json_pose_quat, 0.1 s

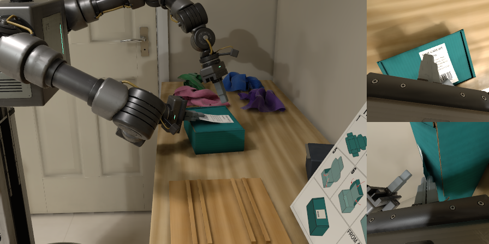R 573 5 92, 87 43 -24, -26 -3 -97, 0. L 658 45 137, 33 -22 -92, -45 -89 5, 0. Base. Camera 483 -1281 538, 3 94 -34, 100 -3 -1
{"right": {"position": [0.573, 0.005, 0.092], "rotation": [0.537, -0.651, 0.445, -0.300], "gripper": 0.000}, "left": {"position": [0.658, 0.045, 0.137], "rotation": [0.070, 0.954, -0.221, 0.190], "gripper": 0.000}, "base": [0.000, 0.000, 0.000]}

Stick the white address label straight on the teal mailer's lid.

{"left": {"position": [0.663, 0.021, 0.120], "rotation": [0.061, 0.940, -0.271, 0.199]}}
